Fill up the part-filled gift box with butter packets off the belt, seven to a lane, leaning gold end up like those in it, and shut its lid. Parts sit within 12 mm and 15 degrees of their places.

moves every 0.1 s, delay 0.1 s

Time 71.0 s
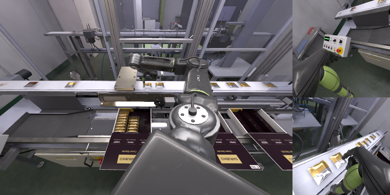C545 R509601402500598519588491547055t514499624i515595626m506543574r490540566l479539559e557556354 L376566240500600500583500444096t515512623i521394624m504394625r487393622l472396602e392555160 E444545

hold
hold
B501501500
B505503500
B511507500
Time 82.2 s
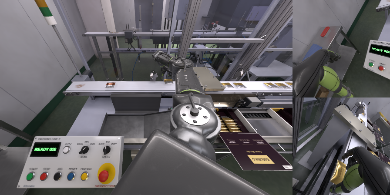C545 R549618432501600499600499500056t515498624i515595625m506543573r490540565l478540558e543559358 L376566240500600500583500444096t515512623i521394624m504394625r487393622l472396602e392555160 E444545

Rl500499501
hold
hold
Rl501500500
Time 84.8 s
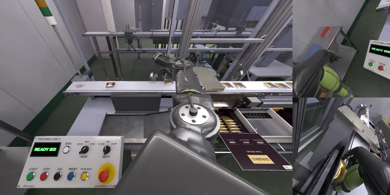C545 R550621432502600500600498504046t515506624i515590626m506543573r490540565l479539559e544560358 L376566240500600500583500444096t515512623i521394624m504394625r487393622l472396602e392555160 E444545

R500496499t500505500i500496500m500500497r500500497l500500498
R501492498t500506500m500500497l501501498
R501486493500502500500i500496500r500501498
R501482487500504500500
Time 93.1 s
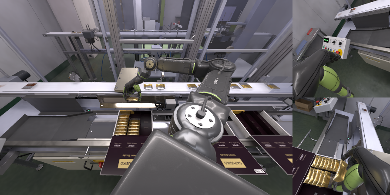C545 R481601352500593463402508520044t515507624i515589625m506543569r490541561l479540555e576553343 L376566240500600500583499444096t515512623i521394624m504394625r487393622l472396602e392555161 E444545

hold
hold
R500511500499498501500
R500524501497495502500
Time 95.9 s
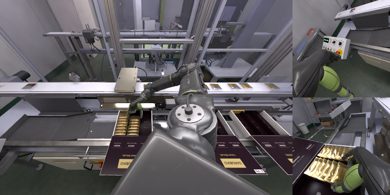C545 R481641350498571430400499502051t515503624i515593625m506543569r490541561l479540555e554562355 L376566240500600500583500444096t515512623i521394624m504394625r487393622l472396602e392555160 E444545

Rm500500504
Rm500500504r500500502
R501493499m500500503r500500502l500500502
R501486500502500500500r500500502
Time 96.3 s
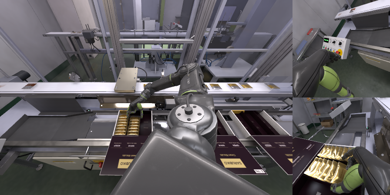C545 R481641350498571430400499502052t515501624i515594625m506543572r490541563l479540557e554562355 L376566240500600500583500444096t515512623i521394624m504394625r487393622l472396602e392555160 E444545

R501477505511502497500m500500501
R500470510520504494500r500499501l500499501
R499471512521506494500r500499501
R499477512517507496500
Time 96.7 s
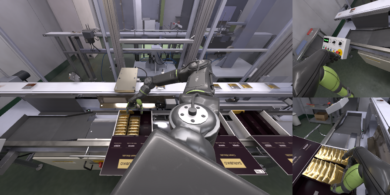C545 R482633352500581441400504505052t515501624i515594625m506543574r490541565l478540559e562557352 L376566240500600500583500444096t515512623i521394624m504394625r487393622l472396602e392555160 E444545

R500487508509505497500
R500495503503502499500
hold
hold
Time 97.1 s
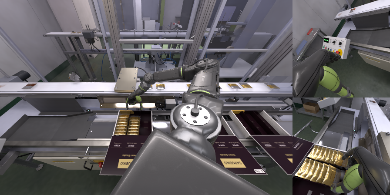C545 R481628357500589455401507513052t515501624i515594625m506543574r490540566l478539559e567555349 L376566240500600500583500444096t515512623i521394624m504394625r487393622l472396602e392555160 E444545

R501493502501506497500t500497500i501501500
R501485506504514493500
R503478511506523490500t500498500i500501500
R506474514507529489500
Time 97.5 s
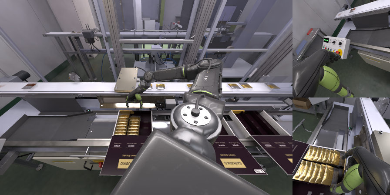C545 R481625358501590457403511522055t515499624i515594625m506543574r490540566l478539559e569554348 L376566240500600500583500444096t515512623i521394624m504394625r487393622l472396602e392555160 E444545

R513475515508533489500
R520478514508535490500
R525480514507535491500
R526481514507535491500
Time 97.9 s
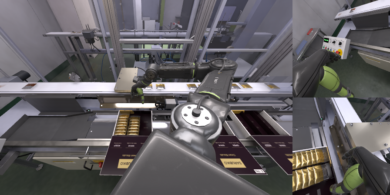C545 R488615366497595469432521570056t515499624i515595625m506543574r490540566l478539559e577552343 L376566240500600500583500444096t515512623i521394624m504394625r487393622l472396602e392555161 E444545

R526481514507536490500
R526482514507536490500e501502500
R526483514506535490500e498504504
R526486514506535491500
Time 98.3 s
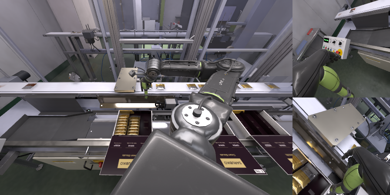C545 R498608372496598479473519594056t515499624i515595625m506543574r490540566l478539559e580551340 L376566240500600500583500444096t515512623i521394624m504394625r487393622l472396602e391555161 E444545

R524493515505536493500
R523500516503537494500
R522503517502536496500
R521505518502536496500
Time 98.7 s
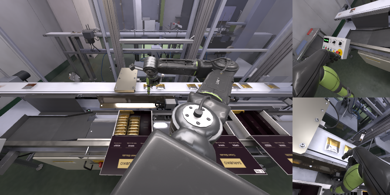C545 R510605380497599489534511593056t515499624i515595625m506543574r490540566l478539559e577552342 L376566240500600500583500444096t515512623i521394624m504394625r487393622l472396602e391555161 E444545

R522506518503537496500
R521506518503537497500
R521505518503536497500
R521505518503536497500
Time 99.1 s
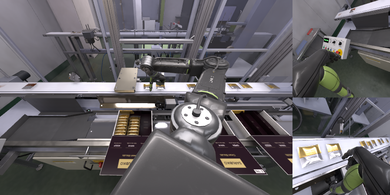C545 R519607388497600494579506562056t515499624i515595625m506543574r490540566l478539559e571552347 L376566240500600500583500444096t515512623i521394624m504394625r487393622l472396602e392555160 E444545

R520508518503536497500
R519512518503535497500
R513517516502529498500
R506521513501520499500
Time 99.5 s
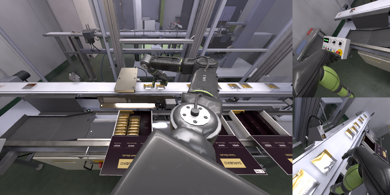C545 R528612397500600499599500513056t515499624i515595625m506543574r490540566l478539559e564554351 L376566240500600500583500444096t515512623i521394624m504394625r487393622l472396602e392555160 E444545

R502514507501510499500
hold
hold
R501498498
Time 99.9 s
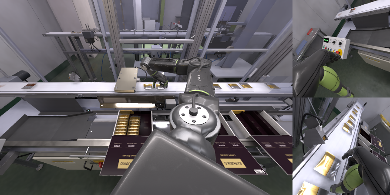C545 R529617400501600500600499500056t515499624i515595625m506543574r490540566l478539559e560556353 L376566240500600500583500444096t515512623i521394624m504394625r487393622l472396602e392555160 E444545

hold
hold
R501500508500501500500
R503500517500502500500
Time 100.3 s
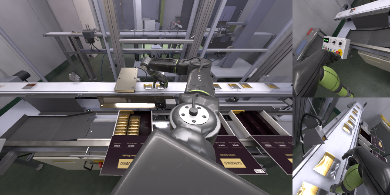C545 R529617400501600500600499500056t515499624i515595625m506543574r490540566l478539559e560555353 L376566240500600500583500444096t515512623i521394624m504394625r487393622l472396602e392555160 E444545

R503500520500502500500
R503501518500502500500t500502500i500499500
R502503511e493497503
R501504503i500498500e496499501
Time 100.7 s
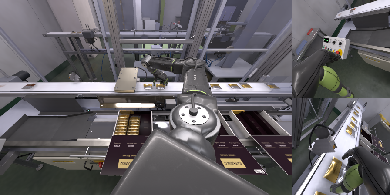C545 R530618408501600499600499497055t515499624i515595625m506543574r490540566l478539559e555557355 L376566240500600500583500444096t515512623i521394624m504394625r487393622l472396602e392555160 E444545

R500503499t500506501i500493501m500500499r500500499l501500499
R501502498t500501500i500498500m500500501r500501500l501500500
Rt500505500i500495500m500500499r500500499l500500499
R500499499t500499500i500501500m500500501r500500501l500500501
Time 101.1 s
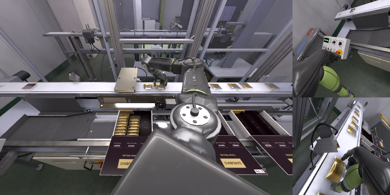C545 R530620409501600500600499497049t515503625i515590625m506543574r490540565l479539559e554557355 L376566240500600500583500444096t515512623i521394624m504394625r487393622l472396602e392555160 E444545

Rt500502500i500497500
R500499498i501500500
R501500498t500501500i500499500
R501501499
R500501499
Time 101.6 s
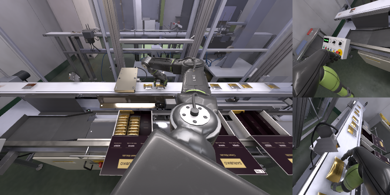C545 R530620409501600500600499497047t515504625i515589625m506543574r490540566l479539560e554557355 L376566240500600500583500444096t515512623i521394624m504394625r487393622l472396602e392555160 E444545

R500501499
hold
Rt500504500i500495500m500500498r500500499l500500499
Rm500500497r500500497l500500497
Rm500500497
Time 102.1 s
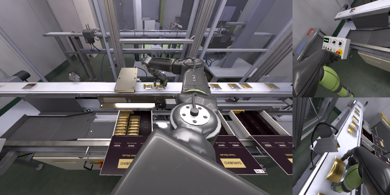C545 R530620409500600500600500497046t515504624i515588625m506543573r490540566l479539559e554557356 L376566240500600500583500444096t515512623i521394624m504394625r487393622l472396602e392555161 E444545

Rt500505500i500495500m500500497r500500497l501500497
Rm500500497r500501498l501501498
Rr500501498
R501501499
R504501499
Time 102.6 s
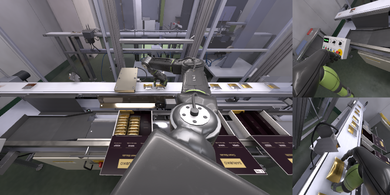C545 R530620409500600500600499497046t515504624i515587625m506543569r490541562l479540556e554557356 L376566240500600500583500444096t515512623i521394624m504394625r487393622l472396602e392555161 E444545

R509501499
R519501500500499500500
R528501501
R532501501500499500500
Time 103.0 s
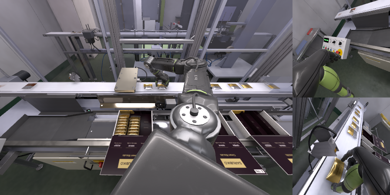C545 R536620409500600500600500498046t515504624i514585625m506543569r490541561l479540555e557556355 L376566240500600500583499444096t515512623i521394624m504394625r487393622l472396602e392555161 E444545

R532501501
R532501501500499500500
R531501502
R529501507500499500500
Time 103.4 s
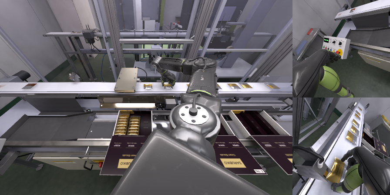C545 R548620410500600500600500499046t515504624i514585625m506543569r490541561l479540555e564555351 L376566240500600500583500444096t515512623i521394624m504394625r487393622l472396602e392555161 E444545

R525501513
R515501520
R505501525
R500501522500499499500
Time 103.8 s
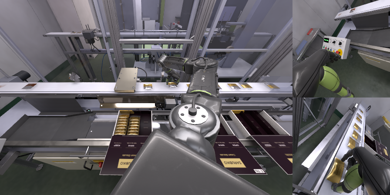C545 R556620415500600500600500500046t514504624i514586625m506543569r490541561l479540555e565555351 L376566240500600500583500444096t515512623i521394624m504394625r487393622l472396602e391555161 E444545

R499501515
R500501508t502501500i500499500
Rt502498500i499501500
Rt502496500i499503500
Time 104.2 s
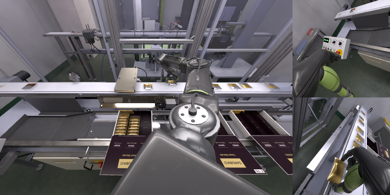C545 R557620422501600499600499501046t511504624i514587625m506543569r490541561l479540555e559556353 L376566240500600500583500444096t515512623i521394624m504394625r487393622l472396602e392555161 E444545

Rt503496500i500504500
R499501500
hold
Rt503497501
Rt503493500i500505500m500500501r500500501l500500501
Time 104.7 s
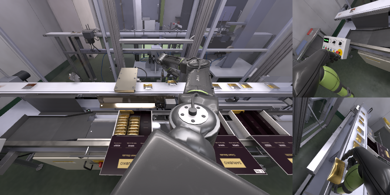C545 R557620422501600500600499500051t512501624i514591625m506543569r490541561l479540555e559556354 L376566240500600500583500444096t515512623i521394624m504394625r487393622l472396602e391555161 E444545

R499498502t504493500m500500503r500500502l500500502
R499495504t505494500i501503500m500500504
R499491508t502499500r500500502l500500502
R499490510t500503500m500500502r500500502
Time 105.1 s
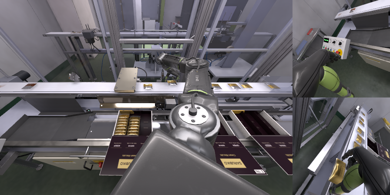C545 R556620423501600500600499501060t516495624i514595625m506543572r490541563l479540557e558556354 L376566240500600500583500444096t515512623i521394624m504394625r487393622l472396602e391555160 E444545

R500493507t498504500
Rm500500501r500499502l500499501
hold
R500499498t500501500
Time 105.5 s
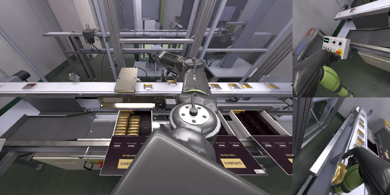C545 R556618427501600500600499500056t515498624i515595625m506543574r490540566l479540559e554557355 L376566240500600500583500444096t515512623i521394624m504394625r487393622l472396602e392555160 E444545

R500499497l500500501
R500499488500498500500
R501500480500496500500t500502500i500498500
R502502484
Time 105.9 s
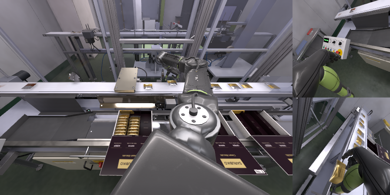C545 R556618423501600500600499503055t515499624i515595625m506543574r490540566l478539560e557556354 L376566240500600500583499444096t515512623i521394624m504394625r487393622l472396602e392555160 E444545

R501504493t500502500
R500504499500500501500t500506501i500494501m500500499r500501499l501500499
R499502500t500502500i500498500m500500501r499500500l501500500
R500500499i500499500
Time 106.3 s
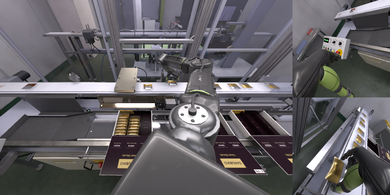C545 R556620421501600500600499504049t515503625i515590626m506543574r490540566l479539559e561556352 L375566240500600500583500444096t515512623i521394624m504394625r487393622l472396602e391555160 E444545

Rm500500501
Rt500501500i500499500
Rt500505500i500495500m500500498r500501498l500500499
R500499499t500501500i500499500m500501500r501500500l500499500
R500501499t500501500
R500502499t500502500i500498500m500500501r500500501
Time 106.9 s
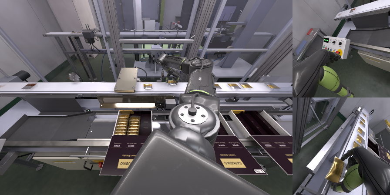C545 R556620421501600500600499504046t515505624i515588625m506543574r490540565l479539559e561556352 L375566240500600500583500444096t515512623i521394624m504394625r487393622l472396602e391555160 E444545

Rt500506500i500494500m500500498r500501498l500501498
Rm500500497r500500497
Rm500500497r500500497l501500497
Rm500500497r500500497l501500498
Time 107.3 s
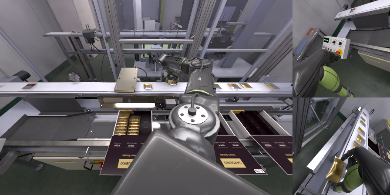C545 R556620421500600500600500504046t515505624i515588625m506544573r490540565l479539559e561556352 L376566240500600500583500444096t515512623i521394624m504394625r487393622l472396602e391555161 E444545

Rt500506500m500500497l500501498
hold
hold
R500501502500501499500
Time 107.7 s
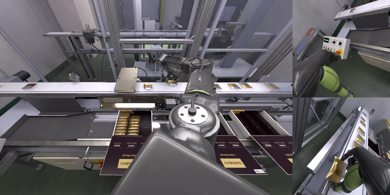C545 R556620421500600500600500504046t515505624i515588625m506544569r490540561l479540555e561556352 L376566240500600500583500444096t515512623i521394624m504394625r487393622l472396602e392555161 E444545

R500500506500502499500
R500500509500503499500t503507501i501495501m500500499r499501499
R501501509500503499500t503505500i501496500r500501499
R500500505500502499500t501501500i500499500m500499500r501500500
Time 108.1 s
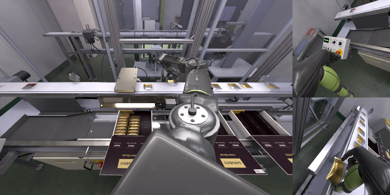C545 R557620424501600500600499501045t513506624i515587626m506544568r490541561l478540555e558557354 L376566240500600500583500444096t515512623i521394624m504394625r487393622l472396602e391555161 E444545

R500500502t498498500i499501500m500500501r500499501
Rt498496500i500503500
R500498498t499496500i500503500
hold
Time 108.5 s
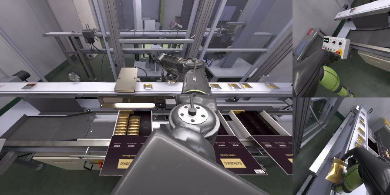C545 R557621425501600500600499500049t513503624i515590625m506544569r490540562l478540555e555558355 L376566240500600500583500444096t515512623i521394624m504394625r487393622l472396602e391555160 E444545

Rt501495500i500505500m500500502r500500502l500500501
R500495501t501497500m500500503l500499503
R500492503t501498500m500500504r500500502
R500490508t501500500r500500502l501499503e490497503
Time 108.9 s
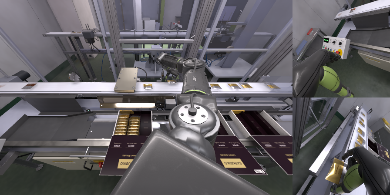C545 R557620425502600500600498500055t514499624i515594625m506544571r490540563l478540557e555557355 L375566240500600500583500444096t515512623i521394624m504394625r487393622l472396602e391555160 E444545

R500491511m500500502r500500502e483498507
R500494507
R500497501
hold
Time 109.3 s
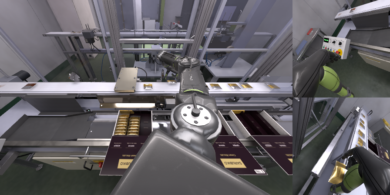C545 R557617429501600499600499500056t515499624i515595625m506544574r490540566l479539560e550557356 L376566240500600500583499444096t515512623i521394624m504394625r487393622l472396602e392555160 E444545

hold
hold
hold
R500501501501498500500
R499503503501497499500
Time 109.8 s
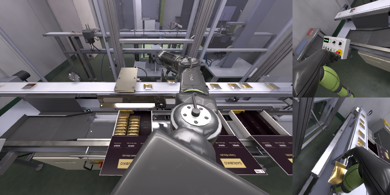C545 R557617429501600500600499500056t515499624i515595625m506544574r490540566l479539560e550557356 L376566240500600500583500444096t515512623i521394624m504394625r487393622l472396602e391555160 E444545

R500505501
R500507499500499500500
R500506499
R500502499
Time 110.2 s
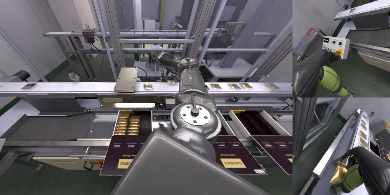C545 R557620430502600500600498503056t515499624i515595625m506544574r490540566l479539560e549558357 L376566240500600500583500444096t515512623i521394624m504394625r487393622l472396602e392555160 E444545

hold
Rt500507500i500494500
Ri500488500
R500499499t500506500
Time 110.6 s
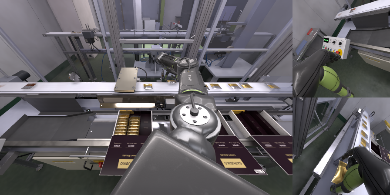C545 R556621430502600500600498503054t515500624i515594625m506544574r490540566l479539560e549558357 L376566240500600500583500444096t515512623i521394624m504394625r487393622l472396602e392555160 E444545

Rt500506500i500495500
Ri500498500
Rt500506500i500496500m500500498r500501498l500500498
Rt500502500i500497500m500499500r500500501l500501500
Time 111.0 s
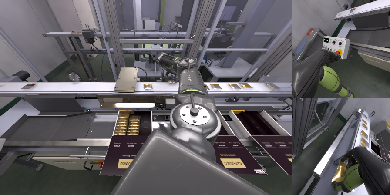C545 R556621430502600500600498503040t515508624i515584625m506544574r490540566l479539560e549558357 L376566240500600500583500444096t515512623i521394624m504394625r487393622l472396602e392555160 E444545

R500495498i500501500m500500501r500500501l500500501
R500491497l500500501
R501486493500502500500
R501483487500503500500
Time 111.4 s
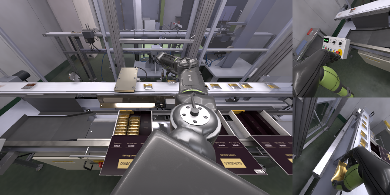C545 R556620430502600500600498503038t515511624i515583625m506544574r490540566l479539560e550557356 L376566240500600500583500444096t515512623i521394624m504394625r487393622l472396602e392555160 E444545

R501483481
R501486479501501500500
R501492485
R500496494
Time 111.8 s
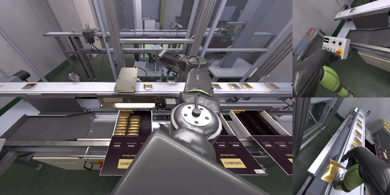C545 R557614423503600501600497500038t515510624i515583625m506544574r490540566l479539560e559555353 L376566240500600500583500444096t515512623i521394624m504394625r487393622l472396602e392555160 E444545

hold
hold
hold
hold
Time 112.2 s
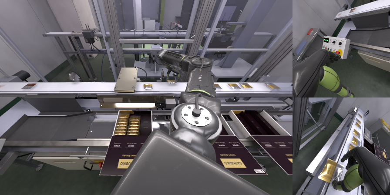C545 R557613422502600501600498500038t515510624i515583625m506544574r490540566l479539560e560554353 L375566240500600500583500444096t515512623i521394624m504394625r487393622l472396602e391555160 E444545

R500502506500499501500t500488500i500512500
R500506513499499501500
R500507516499499501500
R500506515500499501500i500502500
